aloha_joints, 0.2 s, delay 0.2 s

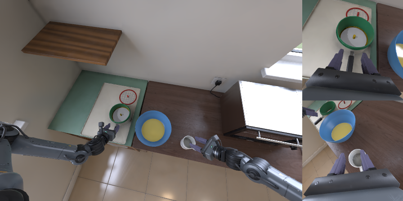R joints 69 70 -120 113 -7 3 -120, 377 -209 172, 28 66 -70, 86 -49 -12, 46. L joints 40 64 -119 114 45 -47 -107, 349 319 100, 69 5 -72, 8 -100 0, 55. Torso joints 556. Base. Camera 220 16 908, 43 12 -89, 26 -97 0
[0.700, 1.122, -2.074, 1.986, 0.782, -0.829, -1.874, 0.59, 1.198, 1.216, -2.098, 1.981, -0.119, 0.046, -2.090, 0.49, 0.556, 0.000, 0.000, 0.000]

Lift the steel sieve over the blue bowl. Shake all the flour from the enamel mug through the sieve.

[0.658, 1.060, -2.078, 1.899, 0.844, -0.803, -1.883, 0.59, 1.103, 1.203, -2.140, 1.800, -0.023, 0.195, -2.336, 0.49, 0.556, 0.000, 0.000, 0.000]
